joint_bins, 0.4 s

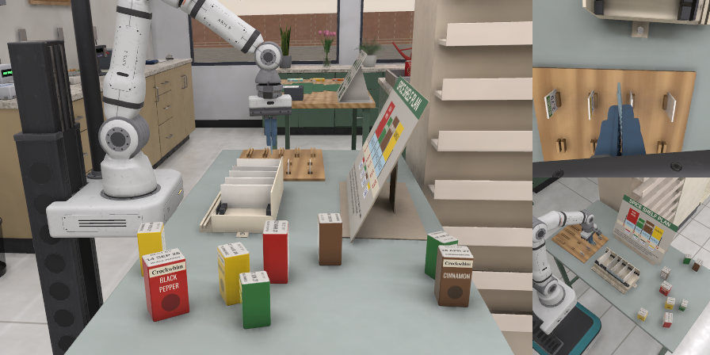R joints 0 6 121 0 52 86, 458 3 106, 1 0 -100, -100 -8 -1, 2. Torso joints 399. Base. Camera 509 -1327 418, -5 95 -30, 100 4 -2

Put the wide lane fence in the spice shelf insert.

177 108 134 129 142 61 0 128 128 128 128
